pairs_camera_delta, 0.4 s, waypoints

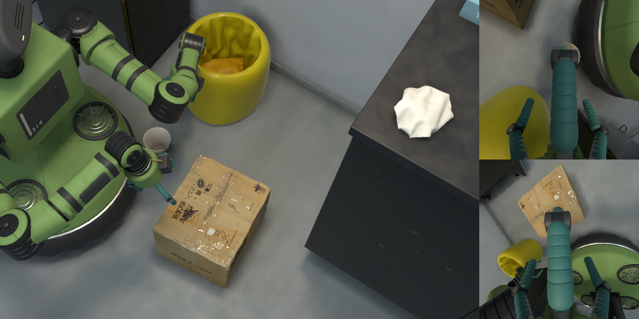R -190 66 1576, 26 38 88, -41 87 -26, 102. L -198 -172 1977, -27 68 68, -81 21 -54, 102. Camera 1954, 5 -45 -89

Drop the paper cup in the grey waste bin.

R: position x=+9 y=+14 z=-5 rotation rx=+1.0 ry=+3.1 rz=-3.8 | L: position x=-71 y=+101 z=+106 rotation rx=-3.4 ry=+11.5 rz=+11.0
